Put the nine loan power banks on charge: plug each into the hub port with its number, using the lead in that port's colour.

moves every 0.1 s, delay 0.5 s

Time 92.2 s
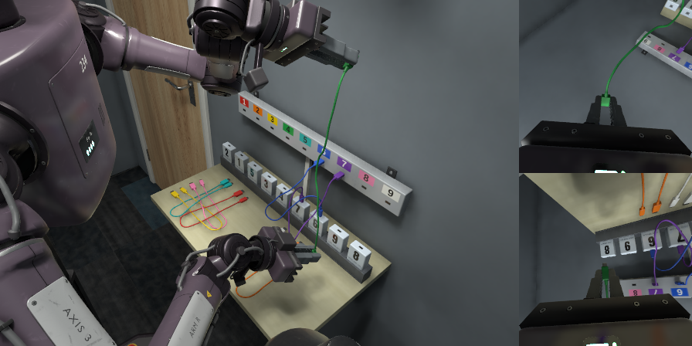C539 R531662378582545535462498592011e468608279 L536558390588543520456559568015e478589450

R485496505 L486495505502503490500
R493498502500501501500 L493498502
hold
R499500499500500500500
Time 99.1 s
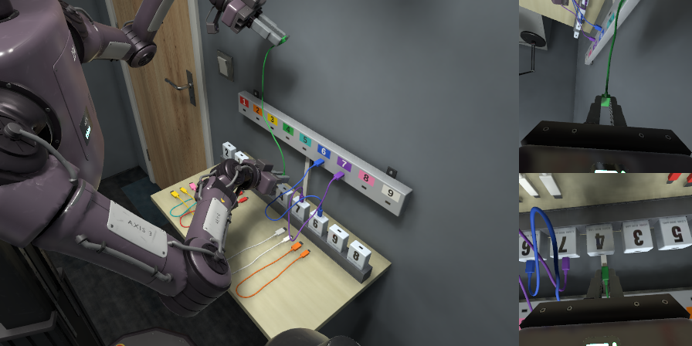C539 R518667448568549555437500577011e475618331 L511575461577554466545491589015e412591501

hold
hold
R500500498 L500500497
hold
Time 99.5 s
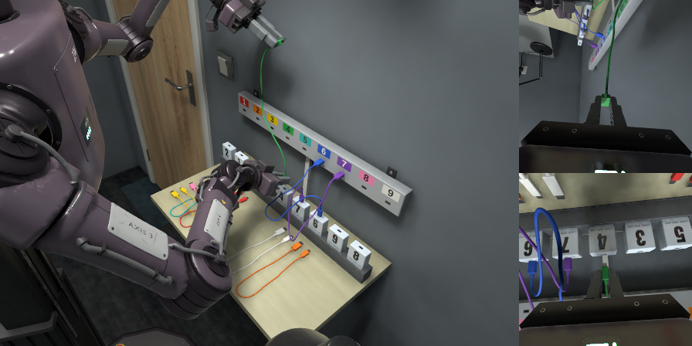C539 R519667448567549555437500577011e475618331 L511576461575555465548490587015e411589501

R500499498
hold
hold
R500504498
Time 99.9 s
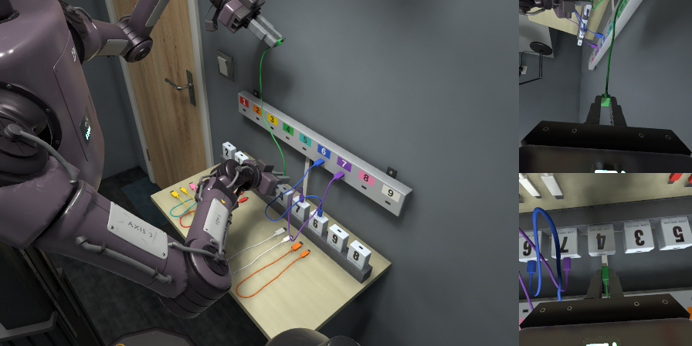C539 R519667448568549555437500577011e475618331 L511576461576555465548490587015e411589501

R501509498
R500508498
R499504499
hold
hold
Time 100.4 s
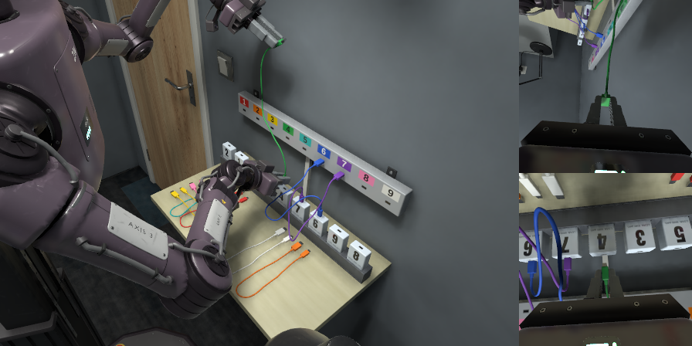C539 R519667448568549555437500577011e475618331 L511576461576555465548490587015e411589501

R499499498
hold
hold
hold
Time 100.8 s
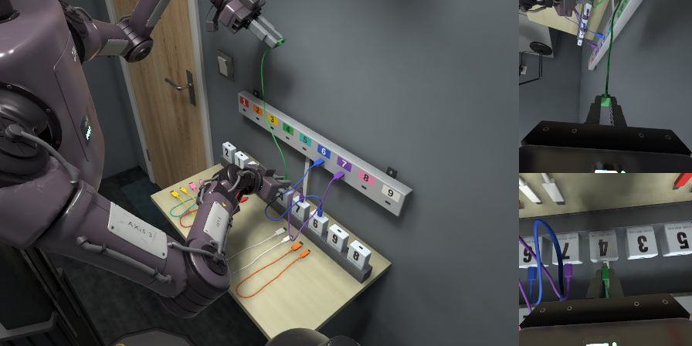C539 R519670448568549555437500577011e474618332 L511576461576555465548490587015e411589501

R499500499
R499501499499500500500
R499502499
R499503499
R499505498
R499506498
R499509498
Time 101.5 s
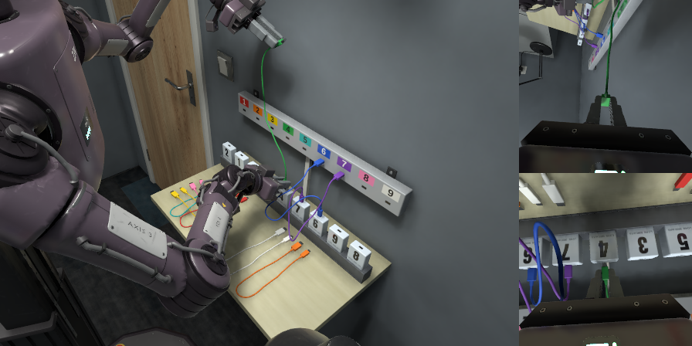C539 R519671448568549555437500577011e474618332 L511576461576555465548490587015e411589501

R499510498
R499510498 L500500499
hold
hold
